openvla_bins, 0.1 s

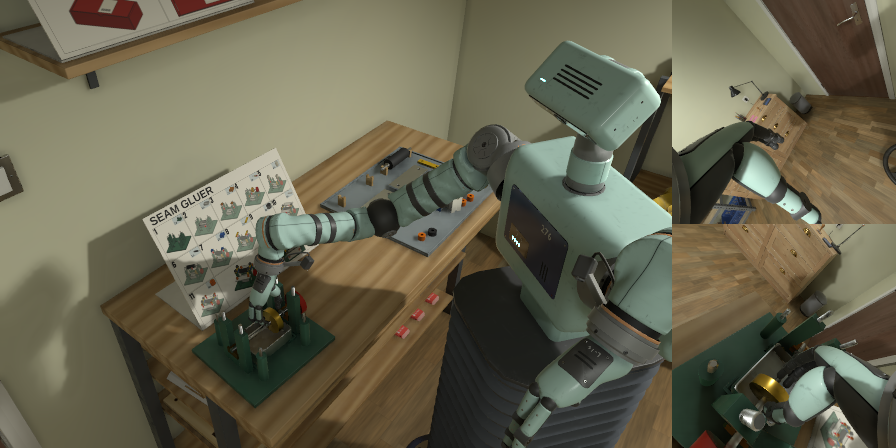R -146 200 1218, 17 64 75, -62 66 -43, 31, tips 13 18 104, 18 64 105, 3 60 105. L 222 210 574, 0 79 61, 84 -34 43, 81, tips 13 10 103, 18 -89 104, 3 -90 105. Base. Camera 992, 0 -79 -61

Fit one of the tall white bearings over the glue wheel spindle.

128 117 120 128 128 128 122 128 128 128 128 128 128 128 128 128 128 128 128 128 128 128 255 128 128 128 128 128 128 128 128 128 128 128 128
